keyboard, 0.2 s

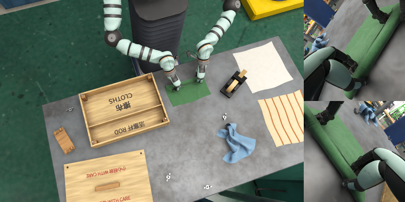R 146 1227 490, 0 100 0, 54 0 -84, 17, tips 14 20 105, 17 51 106, 4 49 106. L 277 1227 537, 0 100 1, -5 -1 100, 17, tips 14 -21 105, 18 -52 106, 3 -48 106. Base. Camera 2091, 1 95 31, 100 -1 0

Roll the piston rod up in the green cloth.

R> r1 x15 L> x15
